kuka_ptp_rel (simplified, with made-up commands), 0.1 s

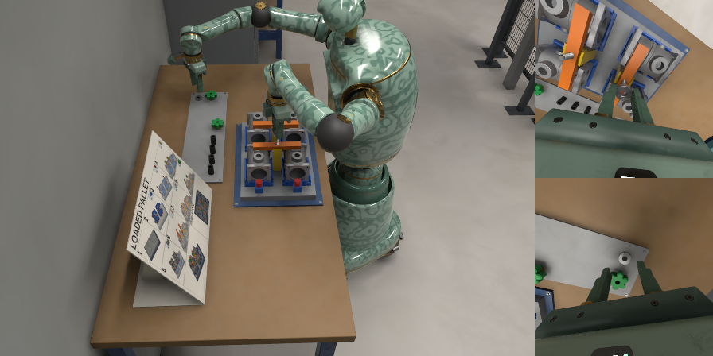R joints 112 21 -104 55 -110 103 -29, 664 -197 67, 0 -1 -100, 50 -87 1, 46. L joints 151 59 -114 134 151 -105 117, 366 232 178, 0 0 -100, -25 97 0, 27. Torso joints 213. Base. Camera 439 1333 1104, -3 -70 -72, -100 3 0

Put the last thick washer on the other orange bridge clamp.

R: PTP_REL {A1 -0.73, A2 0.06, A3 0.08, A4 0.12, A5 -0.11, A6 -0.75, A7 0.46}
L: PTP_REL {A1 -0.61, A2 -0.21, A3 -0.22, A4 -0.32, A5 -0.20, A6 0.13, A7 -0.29}
L: GRIP(0.0)
